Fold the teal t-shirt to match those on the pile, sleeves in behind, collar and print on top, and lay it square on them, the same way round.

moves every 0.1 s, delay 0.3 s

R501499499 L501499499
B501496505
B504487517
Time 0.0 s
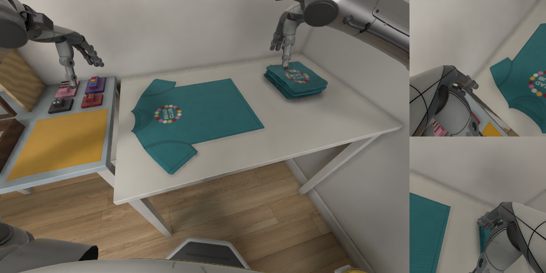C551 R555558377500600500510500600104t509490633i525612635m507613635r489613631e623543307 L412566365500600500490500400104t509510633i525388635m506387635r489387631e360569289 E506550

B509475534
L503498499 B514464549
B517456559
B519452565
B519451568
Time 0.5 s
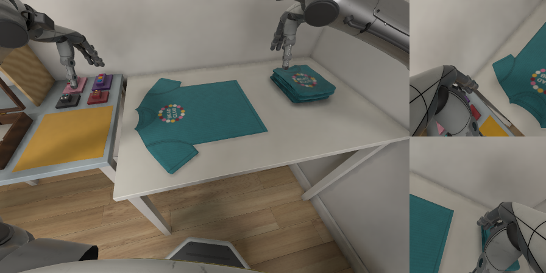C551 R556558377500600500510500600104t509490633i525612635m507613635r489613631e624543304 L413566365500600500490500400104t509510633i525388635m506387635r489387631e360569292 E506550

B518453565
B516459557
B513468544
B508478529
B503490513
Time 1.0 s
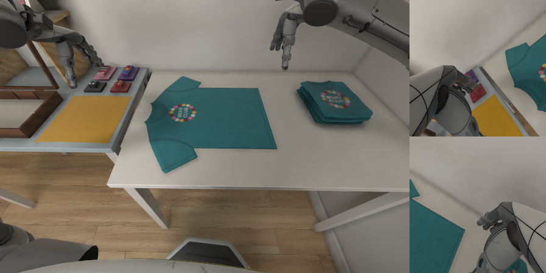C551 R555558377500600500510500600104t509490633i525612635m507613635r489613631e622543304 L412566365500600500490500400104t509510633i525388635m506387635r489387631e358569292 E506550

hold
hold
hold
hold
hold
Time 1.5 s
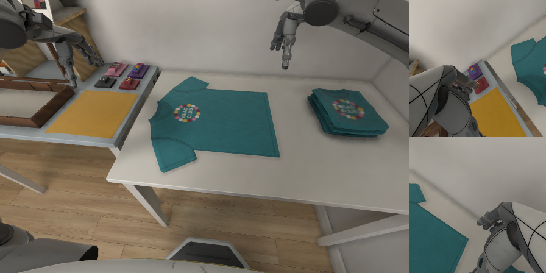C551 R555558376500600500510500600104t509490633i525612635m507613635r489613631e623543307 L412566365500600500490500400104t509510633i525388635m506387635r489387631e359569289 E506550

hold
hold
hold
R501500499
Re500500501 L501500499e501500500
Le500499498
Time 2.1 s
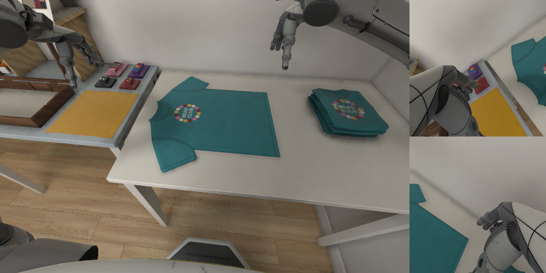C551 R555558377500600500510500600104t509490633i525612635m507613635r489613631e623543307 L412566365500600500490500400104t509510633i525388635m506387635r489387631e360569289 E506550

Re500497500 Le500497498
Re501497500 Le501497499
Re501496499 Le501497498
Re501495499 Le501496497
Re501495499 Le501495496
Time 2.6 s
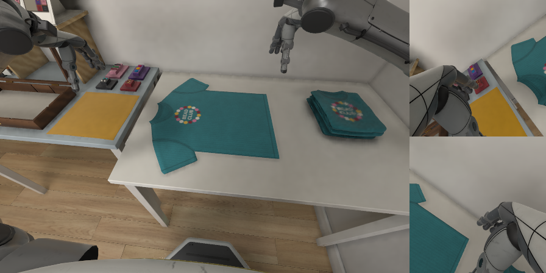C551 R556561377500600500510500600104t509490633i525612635m507613635r489613631e623545307 L412569365500600500490500400104t509510633i525388635m506387635r489387631e359571288 E506550

R501500499e501494499 Le501494495
Re501493498 Le501493494
Re502493498 Le501493494
Re501493498 Le501493494
Re501493498 Le502493494
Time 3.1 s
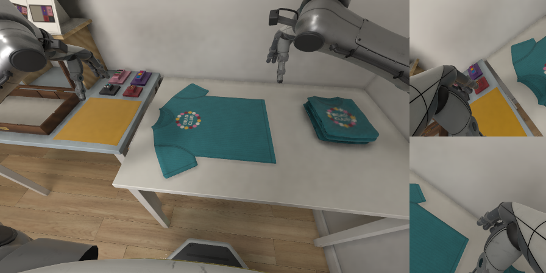C551 R556570377500600500510500600104t509490633i525612635m507613635r489613631e624550306 L412578365500600500490500400104t509510633i525388635m506387635r489387631e359577286 E506550

Re501491498 Le502492494
Re501492498 Le502492494
Re500493498 Le502492494
Re500493498 Le503492494
Re500491498 Le503492494
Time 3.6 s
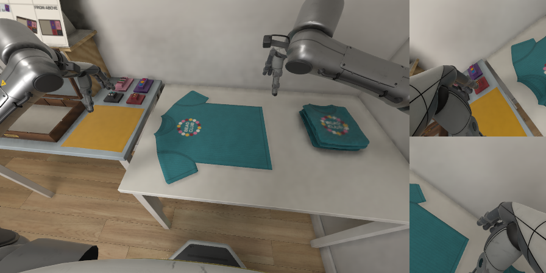C551 R556582377500600500510500600104t509490633i525612635m507613635r489613631e626557304 L412591365500600500490500400104t509510633i525388635m506387635r489387631e360584281 E506550

Re500492498 Le503491494
Re500492498 Le503491494
Re500492498 Le503492495
Re499493498 Le503493496
Re499495499 Le503494497
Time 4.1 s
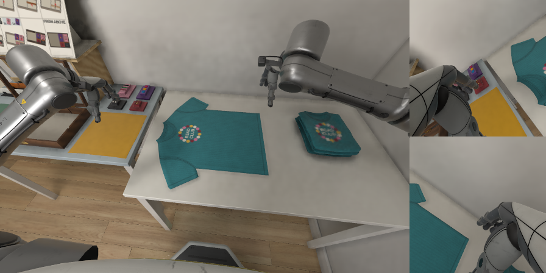C551 R555593377500600500510500600104t509490633i525612635m507613635r489613631e626563303 L412601365500600500490500400104t509510633i525388635m506387635r489387631e361590277 E506550

Re499495499 Le503495498
Re499496499 L501498499e503495499
R501498499 Le502496499
hold
hold
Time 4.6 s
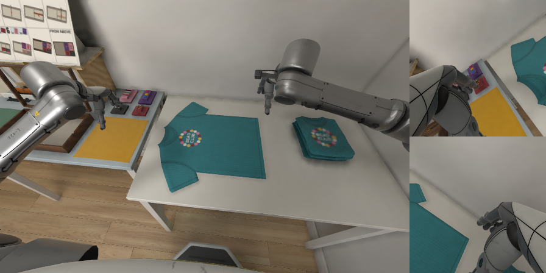C551 R555601377500600500510500600104t509490633i525612635m507613635r489613631e626568302 L412609365500600499490500400104t509510633i525388635m506387635r489387631e362594274 E506550

hold
hold
R501500499t500502501i500498501m500497500r500497500 L502499500t500497501i500503501m500503500r500503500
R502502500t501506501i500494501m500494500r500494500 L505501502t501494501i500506501m500506500r500506500
R503506502t501509500i500491500m500491500r500491500 L509505506t501491500i500509500m500509500r500509500
R504510504t502510500i500493499m500490500r500490500 L513508509t502490500i500509500m500510500r500510500
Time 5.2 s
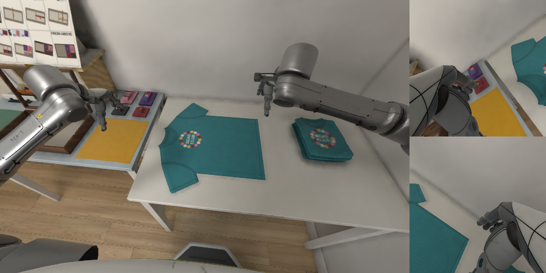C551 R555603377500600500510500600104t509490633i525612635m507613635r489613631e626569301 L412611365500600500490500400104t509510633i525388635m506387635r489387631e362595273 E506550

R505514506t502510500i500496498m500490500r500490500 L517510513t502491499i500509499m500510500r500510500
R506517507t502509500i500495499m500490500r500490500 L521513516t502491500i500510500m500510500r500510500
R507520508t502510500i500492500m500489500r500490500 L523516518t502490500i500510500m500511500r500510500
R508522509t502510500i500490500m500489500r500490500 L525517519t502490500i500510500m500511500r500511500
R507522509t501509500i500490500m500495500r500495500 L526517520t500497500i500502500m500501500r500506500
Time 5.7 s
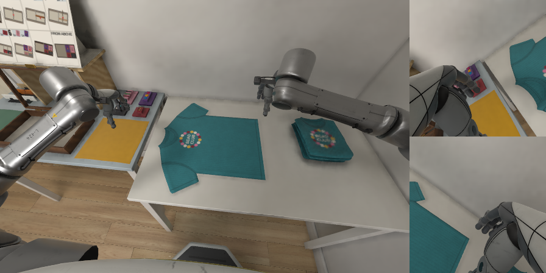C551 R557607379500600499510500600081t511503634i525600635m506600635r489600631e626571301 L418615370500600499490499400080t511497634i525401636m506401635r489400631e366598279 E506550

R508522509t501503500i500495500m500495500r500495500 L526517520t501483498i500509499m500504499r500505500
R508522509t500503500i500495500e497507499 L526517520t500499500i500503500m500503500r500502500
R507522509t500503500i500498500m500498500r500497500 L525517519t500499500i500503500m500505500r500502500
R507522509t501513498i500493499m500496499 L525518519t499504501
R507523509t500500501i500498500m500499500 L526518520
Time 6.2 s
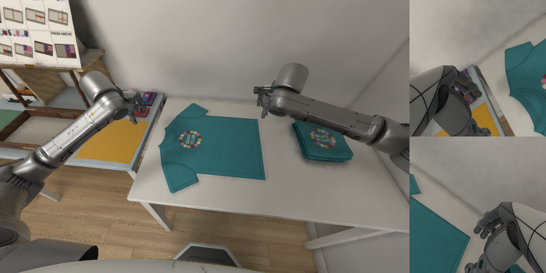C551 R561621385500600499510501600053t513516634i525587635m506585635r489586631e625577299 L432626382500600499490499400048t514479633i525416635m506413635r489414631e380606292 E506550

R507521510501499500500t499496500 L525518520
R507522509 L525518520
R507522509t500498500m500501500 L525517520
R507521509 L525517520
R507520509 L523516518501499500500
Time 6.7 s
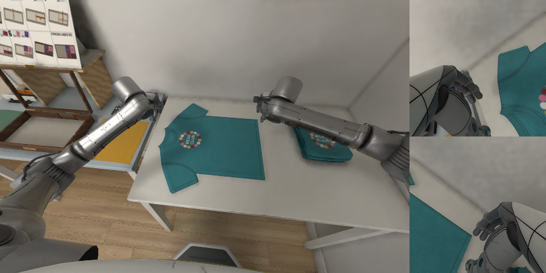C551 R564633390500600499509501600047t514520634i525583635m506583635r489584631e623582299 L444636392500600499490499400050t513482634i525416635m506416635r489415631e391610299 E506550

R506519508 L521515516
R505514506 L517512513
R504510504 L513509511
R502507502 L508506506
R501504501 L505503503
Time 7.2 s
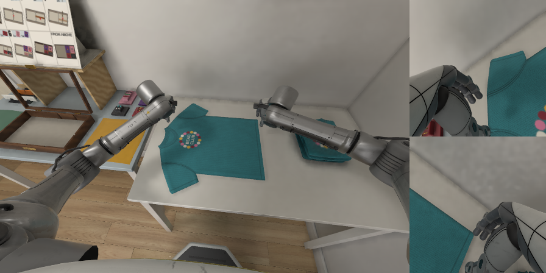C551 R568645395500600499509501600049t513518634i525583635m506584635r489584631e620588299 L457645403500600499491499400050t513482634i525416635m506416635r489415631e404613307 E506550

L502500501
L500499500501500500500
hold
hold
hold
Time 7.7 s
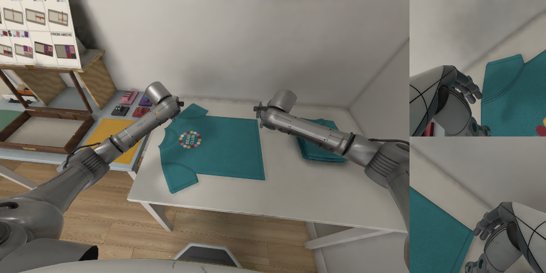C551 R569649397500600500509500600049t513518634i525583635m506584635r489584631e618590299 L462649407500600499491499400050t513482634i525416635m506416635r489415631e410613310 E506550

hold
L499499498
R499498498 L499498498
hold
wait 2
R499501499 L499501499
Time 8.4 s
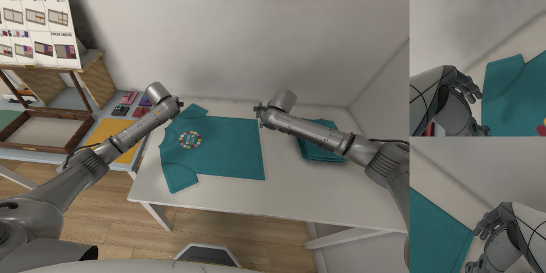C551 R569648397500600500509500600049t513518634i525583635m506584635r489584631e618590299 L462648407500600500491500400050t513482634i525416635m506416635r489415631e409613309 E506550

R497503499501500500500 L499503499
R495506498 L498507500501500500500
R493510497502500500500e495506501 L497510500502500500500
R493513497 L496513500
R494514498502500500500 L497514500502500499500
R495514498 L498514500
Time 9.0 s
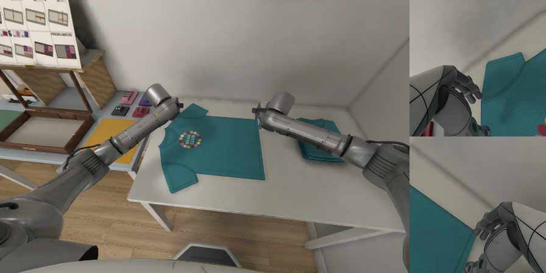C551 R567651397500600501509499600049t513518634i525583635m506584635r489584631e617592298 L461651407500600501491501400050t513482634i525416635m506416635r489415631e409614308 E506550

R497513498 L499513500501500500500
R500511499 L500511499
R500510499 L500510499
R500508499 L499508499
R500505499 L499506499
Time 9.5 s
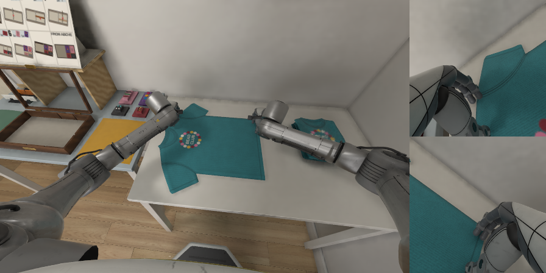C551 R565659396500600503509497600049t513518634i525583635m506584635r489584631e615596298 L460658408500600503491503400050t513482634i525416635m506416635r489415631e410616306 E506550

R500503499 L500503499
R500504499 L500503499
hold
hold
hold
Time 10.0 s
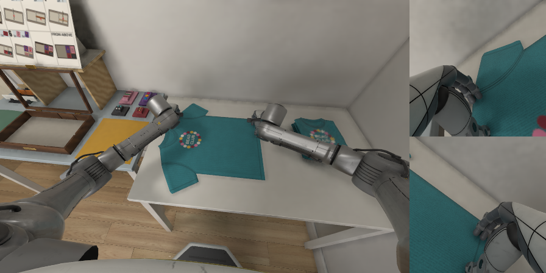C551 R565661397500600503509497600049t513518634i525583635m506584635r489584631e614598298 L460662408500600503491503400050t513482634i525416635m506416635r489415631e411618306 E506550

hold
Rt500501500r500497500 Lr500503500
Rt501509499i500495500m500498500r500494500 Lt501491499i500505500m500502500r500506500
Rt501518497i500491499m500495499 Lt501481497i499510499m500505499
Rt502524495i499488498m500493498 Lt502475495i499513498m500507499r500504500
Rt502526493i499485497m500491498r500496500 Lt502474493i499515497m500509498r500504500
Rt500513497i499490498m500493499r500495500 Lt500487497i500510498m500508499r500506500
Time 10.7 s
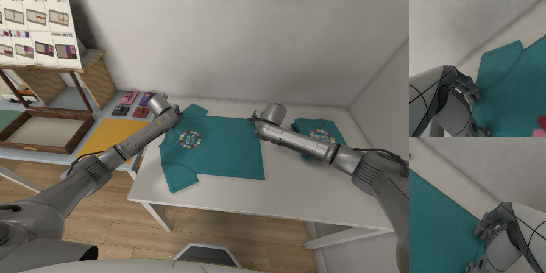C551 R565662397500600503509497600048t513519634i525582635m506583635r489581631e614598298 L460662408500600503491503400048t513481634i525418635m506417635r489418631e411618306 E506550

Rt498501501i500496500m500496501r500494500 Lt498500501i500503500r500507500
Rt497493503i500501501m500498501r500494500 Lt497507503m500502501r500507500
Rt497492503i501502501m500499501r500495500 Lt498508503i500498501r500505500
Rt498493502i501502501m500500501 Lt498506502m500500501r500502500
Rt498491502i501505501m500502501r500502500 Lt498508502i501495501m500498501r500497500
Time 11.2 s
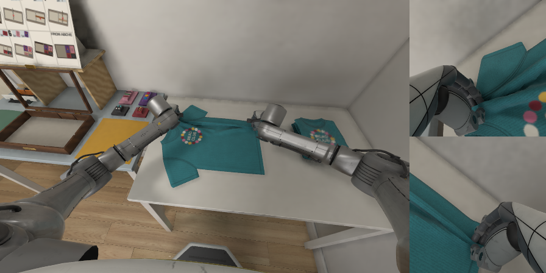C551 R565662397500600503509497600007t518545629i524566633m506572633r489573631e614598297 L460662408500600503491503400007t518455629i524434633m506429633r489427631e411618305 E506550

Rt497487503i500508502m500504501r500507500 Lt498512502i501492502m500496501r500493500
Rt498487503i500508501m500505501r500507500 Lt498512502i501492502m500495501r500493500
Rt498487503i500506501m500504501 Lt498511502i500494501m500496501r500495500
Rt498488502i500504501 Lt498509501i500495500
Rt498488502 Lt499508501
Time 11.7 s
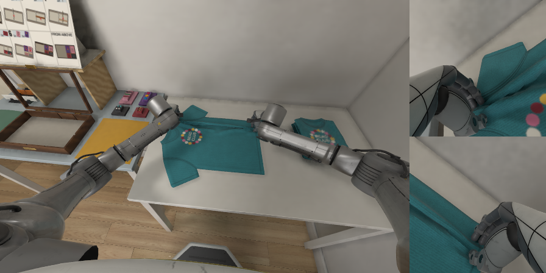C551 R565662397500600503509497600020t516536632i525571635m506573634r489572631e614598298 L460662408500600503491503400021t516465633i525429634m506427635r489428631e411618306 E506550

Rt498488501i501500500 Lt499507501
Rt499497501i500498499r500497500 Lt500500501i500503501m500502500r500503500
Rt500506500i500495499m500498500r500494500 Lt500492499i500504500m500503499r500505500
Rt501514497i499492498m500496499 Lt502481495i499510498m500506498r500505500
Rt502521494i499489497m500494498 Lt502474492i499513496m500508497r500504500
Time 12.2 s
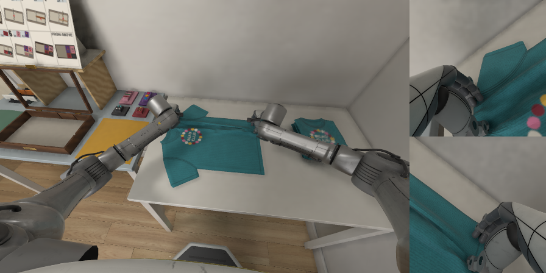C551 R565661397500600503509497600034t515526634i525577636m506576635r489576631e614598298 L460662408500600503491503400036t514475634i525422635m506424636r489423631e411618306 E506550

Rt502524491i499486496m500492497r500498500 Lt502477492i499513496m500508498r500503500
Rt501515495i499491498r500498500 Lt500488496m500506499r500503500
R500500498t499506498m500497500r500497500 Lt499495499i499505499r500504500
Rt498501501i500497500m500499501r500497500 Lt498500500i500503500m500503500r500504500
Rt498497502i500499501r500497500 Lt498503502i500501501m500502501r500503500
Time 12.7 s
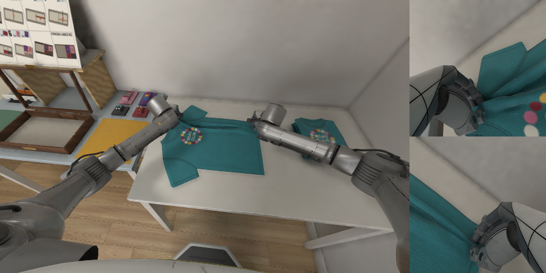C551 R565662397500600503509497600003t518547629i524564632m506569633r489570631e614598297 L460662408500600503491503400003t519453628i524435633m506432633r489430631e411618305 E506550

Rt498497502i500498500m500499501r500497500 Lt498503502r500502500
Rt498496502i500500501m500500501r500497500 Lt498503502r500502500
Rt499502499i500497499m500498500 Lt499496499i500504499m500503499r500503500
Rt499504499i500496499r500498500 Lt499495499
Rt500512496i499492498m500495499 Lt500488496i499508498m500505499
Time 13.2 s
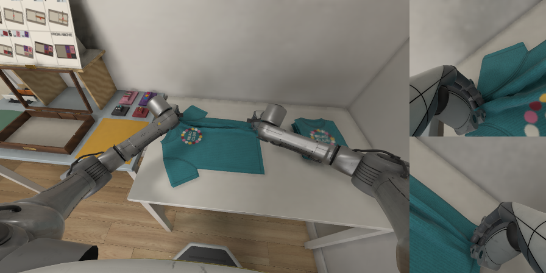C551 R565662397500600503509497600003t518546631i524563634m506566634r489565631e614598297 L460662408500600503491503400005t518456631i524435634m506435634r489435631e411618306 E506550

Rt501519492i498488496m500494498 Lt501482492i499511496m500507498r500501500
Rt503526486i498482493m500491497r500498500 Lt503473485i498517493m499510496r500501500
Rt503527485i498481492 Lt503472485i498518493m499510496r500502500
Rt503528484i497479491m499492497r500498500 L500500499t503471484i497519492m500511495
Rt503529484m499492497r500498500 Lt503471483i497520491r500502500
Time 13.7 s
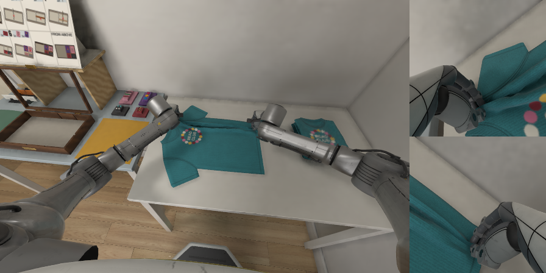C551 R565662397500600503509497600000t518548631i524563634m506562633r489563631e614598297 L460662408500600503491503400000t518453631i525437634m507437634r489438631e411618306 E506550

Rt503529483i497478490m499492496r500498500 Lt503470483i497521491m500511495r500502500
Rt503529484i500476490m500492497 Lt503470483i496521491
Rt503529483r500499500 Lt503470483m499512495
Rt503529483 Lt503470483i494521491r500501500
Rt503530483i501475489m500492497r500498500 Lt503471483i497523490m499512495
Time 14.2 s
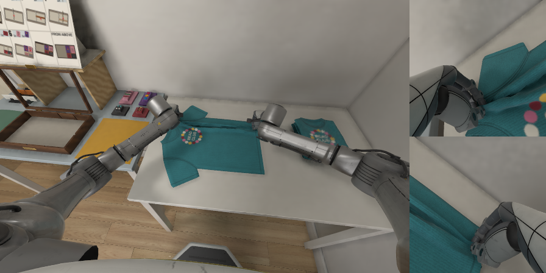C551 R565662397500600503509497600000t519550630i521564635m506559633r489559631e614598297 L460662408500600503491503400000t519451631i528438634m507438634r489441631e411618306 E506550

Rt503530483 Lt503471483r500501500
Rt503530482i500474489m500492496 Lt503471483i501525489
Rt503530482m500491495 Lt503471483
Rt503530482r500499500 Lt503471483r500501500
Rt504530482 Lt503471483i493522490m499512494
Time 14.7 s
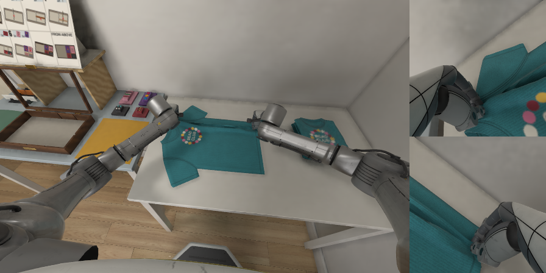C551 R565662397500600504509496600000t519551631i522564635m506559634r489557631e614598298 L460662408500600503491503400000t519450630i520435635m507441634r489442631e411618306 E506550

Rt504530482m499490496r500499500 Lt503471483r500502500
R500501498t504530482 L500500499t503470483
R500499498t504530482m499490495 L500498499t503470483
R500496498t504530482i494476489r500499500 L499495498t503470482m499513494
R500491497t504530482m500490495 L499491497t503470482i491522490
R500485496t504530482 L499486496t503470482r500501500
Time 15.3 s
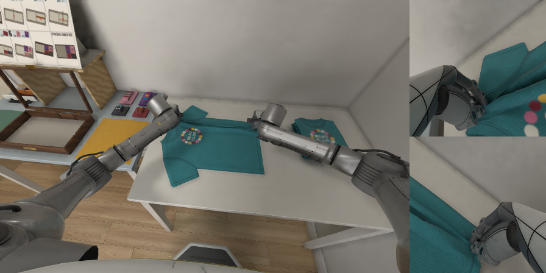C551 R565662397500600503509497600000t519551631i526561635m506558634r489556631e614598297 L460662408500600503491503400000t519449630i530439635m507440635r489445631e411618306 E506550

R500481495t504530482 L500481496t504470482m498514493
R499479494t504531482m499489495 L500478494t504470482i489519491e494492505
R499477493t504531482 L500476493t504470482m498515493
R499475491t504531482r500499500e508486502 L499475491t503470482i491521490
R499474489t504531481i493476488 L498474489t503470482i494525488
